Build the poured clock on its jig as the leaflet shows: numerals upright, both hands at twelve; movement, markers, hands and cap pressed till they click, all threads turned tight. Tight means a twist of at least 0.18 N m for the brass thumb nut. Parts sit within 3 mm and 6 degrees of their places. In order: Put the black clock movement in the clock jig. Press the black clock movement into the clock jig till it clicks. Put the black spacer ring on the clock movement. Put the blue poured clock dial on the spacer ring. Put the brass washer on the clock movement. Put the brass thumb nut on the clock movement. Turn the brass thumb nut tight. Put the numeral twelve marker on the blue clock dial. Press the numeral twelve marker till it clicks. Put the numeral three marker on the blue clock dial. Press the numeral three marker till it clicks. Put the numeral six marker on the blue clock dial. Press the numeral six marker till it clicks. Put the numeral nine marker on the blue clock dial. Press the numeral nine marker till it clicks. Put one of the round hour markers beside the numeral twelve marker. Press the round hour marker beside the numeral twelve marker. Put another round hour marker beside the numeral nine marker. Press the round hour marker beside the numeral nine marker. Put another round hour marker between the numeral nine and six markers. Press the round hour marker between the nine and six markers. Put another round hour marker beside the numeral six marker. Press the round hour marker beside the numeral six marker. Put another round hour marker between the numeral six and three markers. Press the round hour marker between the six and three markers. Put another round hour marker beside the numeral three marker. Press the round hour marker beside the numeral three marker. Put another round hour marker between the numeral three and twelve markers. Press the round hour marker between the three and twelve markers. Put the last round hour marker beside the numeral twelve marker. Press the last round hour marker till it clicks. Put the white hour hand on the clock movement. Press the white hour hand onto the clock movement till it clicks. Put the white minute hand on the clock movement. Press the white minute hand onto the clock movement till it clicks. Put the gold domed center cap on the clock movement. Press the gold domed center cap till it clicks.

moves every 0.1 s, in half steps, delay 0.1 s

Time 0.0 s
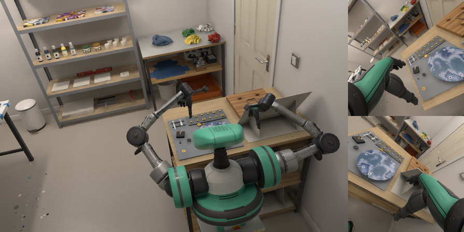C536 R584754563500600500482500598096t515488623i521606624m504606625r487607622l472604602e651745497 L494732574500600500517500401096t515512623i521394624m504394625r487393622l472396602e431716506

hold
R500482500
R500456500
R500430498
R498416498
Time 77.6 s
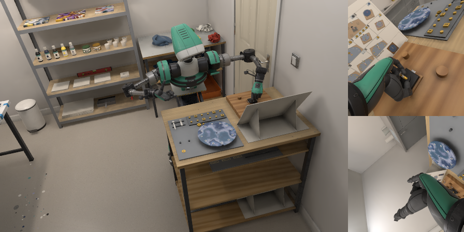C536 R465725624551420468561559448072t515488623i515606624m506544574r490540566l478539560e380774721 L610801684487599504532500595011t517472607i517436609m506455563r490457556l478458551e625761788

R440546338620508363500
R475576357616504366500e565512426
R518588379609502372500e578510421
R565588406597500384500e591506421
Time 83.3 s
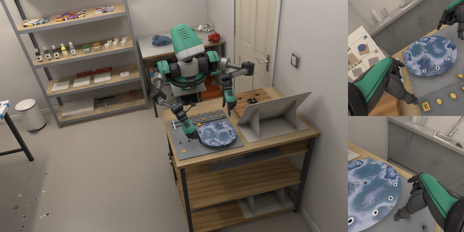C536 R504796592532594511532500405072t515488623i515606624m506544574r490540566l478539560e439771682 L556785638485599493475503597070t515512623i515396624m506457574r490460566l479460559e610760730

L511506472496464509500
L510506474498462510500
L509510476498464510500
L510522469498472508500
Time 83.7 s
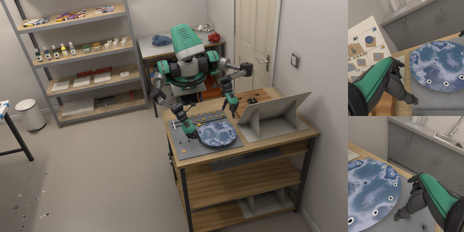C536 R503796592532594511532500405072t515488623i515606624m506544574r490540566l478539560e439770682 L558786631480597487450501587070t515512623i515396624m506457574r490460566l479460559e606760726

L511536466498480504500
L507542475
L502540490
L501524498
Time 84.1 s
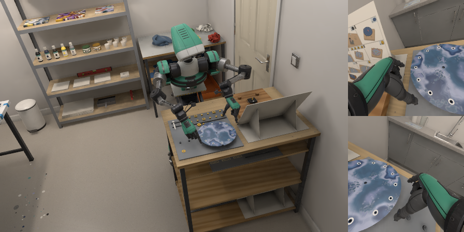C536 R504796592532594511532500405072t515488623i515606624m506544574r490540566l478539560e439770682 L560793625479596483438500578070t515512623i515396624m506457574r490460566l479460559e603763722

L502510501
hold
L500500500
hold
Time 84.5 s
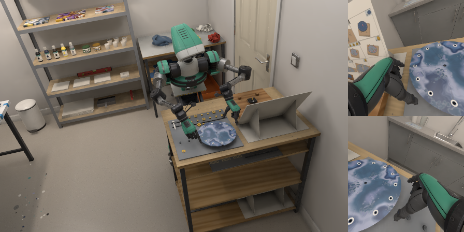C536 R504796592532594511532500405072t515488623i515606624m506544574r490540566l478539560e439770682 L560797624479596483438500578070t515512623i515396624m506457574r490460566l479460559e603764723

hold
hold
hold
hold
L499498502
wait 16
R502514501 L500510500
R504528502 L500522500
R503536503500498500500 L500530500e503506503
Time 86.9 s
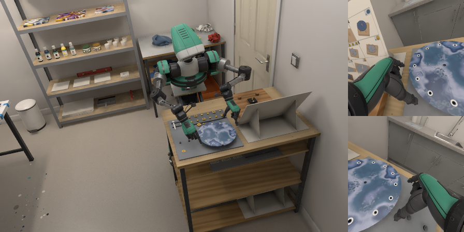C536 R504798592532594511532500405072t515488623i515606624m506544574r490540566l478539560e439771682 L560798624479596483438500578070t515512623i515396624m506457574r490460566l479460559e603764723

R503532503 L500528500
R503532503 L497526501
R504526502 L497524501
R509516504 L493516497
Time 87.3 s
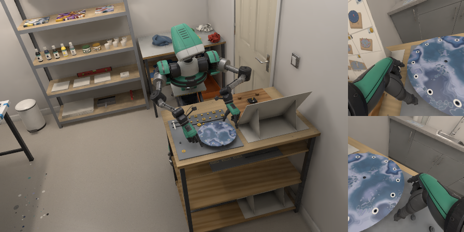C536 R504805593532594511533500405072t515488623i515606624m506544574r490540566l478539560e439775682 L560804624479596483438500578070t515512623i515396624m506457574r490460566l479460559e603766723

R515506507 L489504491
R518500508 L485498489
R517498506 L485498489
R517498506 L485498489
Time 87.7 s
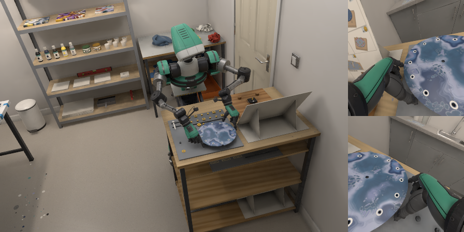C536 R507807594532594511532500405072t515488623i515606624m506544574r490540566l478539560e440776683 L558805622479596483438500578070t515512623i515396624m506457574r490460566l479460559e601767721

R515498505 L487498490
R513498506 L488498492i502499500
Rt504500501 Lt504500500
Ri503499501 L492498498499502502500i504500501
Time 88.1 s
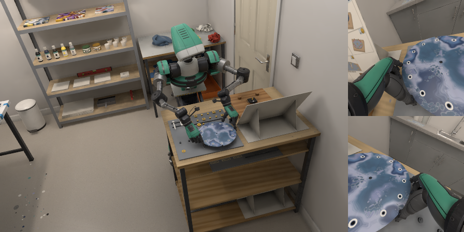C536 R509807594532594511532500405073t512487622i513607623m506544574r490540566l478539560e441776683 L556805621479596483437500578072t511512622i512393623m506457574r490460566l479460559e599767720

Rt505501501i504498501 Lt506500500i505502501
Rt506502501 Lt507500501
Rt506502501i505497502 Li506503502
Rt506502501 Lt508498501
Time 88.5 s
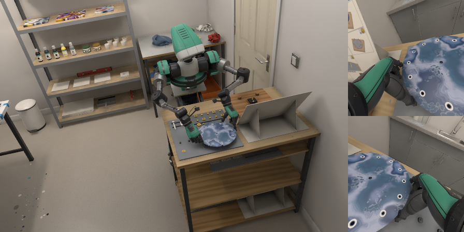C536 R509807594532594511532500405073t513487622i513606623m506544574r490540566l478539560e441776683 L557805621479596483437500578073t512514622i513394623m506457574r490460566l479460559e599767720

Rt506502501i505498501 Lt508496501
Rt506502501 Lt508496501i506503502
Rt506502501i505497502 Lt508496501
R510490507t506502501 L489490499i505505502
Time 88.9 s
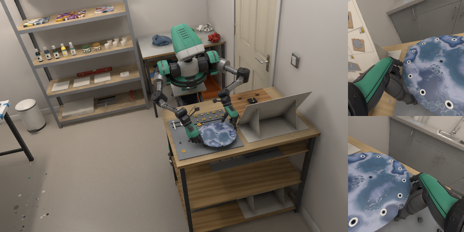C536 R509807594532594511532500405073t514488623i514607623m506544574r490540566l478539560e441776683 L557805621479596483437500578071t514511623i515392623m506457574r490460566l479460559e599767720

R510480507i505496502 L489480499
R511470505 L490470498i504507503
R512462508i505494503 L490460498t508499500
R512448508t506502501 L489446499i504508503
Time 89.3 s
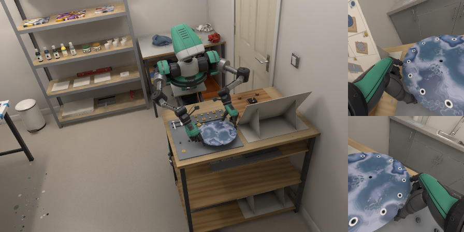C536 R509803594532594511531500405073t515488623i515608623m506544574r490540566l478539560e441775682 L557802621479596483437500578070t514510623i515391622m506457574r490460566l479460559e599766720

R512436512i505493503e497470497 L489436506t509499500i504509503e497470497
R510432531t506502501i505493503 L487432523t511499500e506468505
R508440554 L485440546t510499500i504508503e520474518
R507456580i505493503 L484458569t508498500i504508503
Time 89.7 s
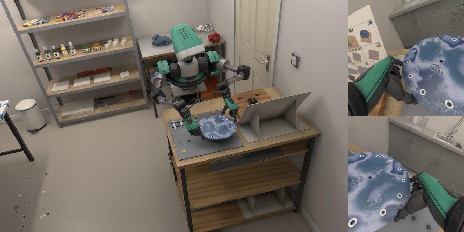C536 R508791597532594511531500405074t515487623i515607623m506544574r490540566l478539560e439770682 L557790624479596483437500578070t515511623i515393623m506457574r490460566l479460559e600761720

R506478597 L482478587t507498500
R505490604501496498500t507504502 L482490593t504497500i504509503
R507496604 L485496596t502497501
R514498603 L493498596t505497501i505509503e537498550
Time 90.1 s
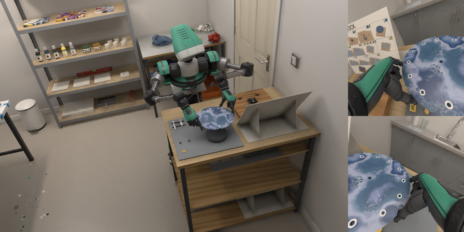C536 R507787615533594510531500405074t515485622i515606624m506544574r490540566l478539560e425773684 L556786642479596482437501577071t513512622i514393623m506457574r490460566l479460559e608760728

R526498602500496500500t507506502i504493502 L503498594t505497501e538494557
R543498599 L520496591t502496501i506509503
R558498590t507506502i504494502e508500497 L537498583t505497501
R574498578e532496488 L553500571502504501500t506497501i506510503
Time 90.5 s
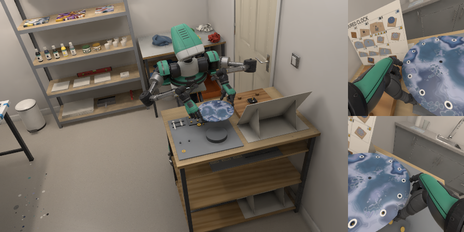C536 R512787634533594510531499405072t515487623i516604624m506544574r490540566l478539560e418777688 L560786661479596482436501577071t512511622i514393623m506457574r490460566l479460559e617760741

R586498568t507506502i504496502e550496483 L565500560i506512504
R593498560e564496481 L571498552i506513504
R596498555500496500500e572494482 L575498548t506497501i506515504
R597498553e575494486 L576500546t505497501
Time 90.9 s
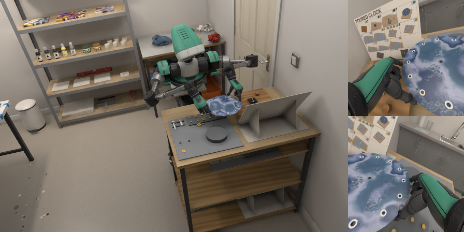C536 R528787645533594511532500405072t514487623i516606624m506544574r490540566l478539560e426776685 L576786673479596482436500577071t513511622i514394623m506457574r490460566l479460559e625761761

R597498553i503494502e580492488 L574498545t503497501i507514504
R597498553t509506502e580490493 L574498545500504500500t505496501i507513504
R597498553i503494502 L574500545t501496501
R596496555i504494502 L574500545t505497501
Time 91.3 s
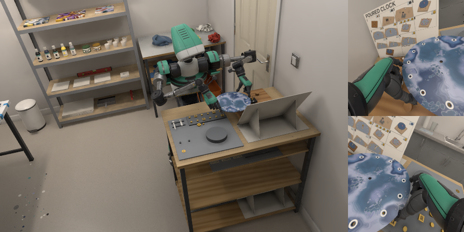C536 R546787654533594512533500405072t514487623i515605624m506544574r490540566l478539560e441775682 L594786682480596482435500576070t514512622i514395623m506457574r490460566l479460559e626760782

R596498555t510506502i504493502 L574500545t504497501
R597498553498498499500i504493502 L575498543i508513504
R595498552i503492502 L573498542499504502500
R595498552498498499500i503492503e581472520 L570498543t505497501e478504554
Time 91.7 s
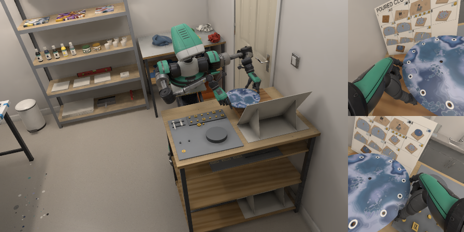C536 R564787663532594512533501406071t514487623i515603624m506544574r490540566l478539560e457773683 L612786691480596482435500576070t514512622i514395624m506457574r490460566l479460559e623760799

R590498552t511506502i504491503e572452520 L569500542t503497501e480508544
R582498546t511507502i504490503e562442519 L560502536
R569502541498498499500i504489503e553446520 L547506528t505497501
R550510530t511508502e536460517 L527514517t501496501
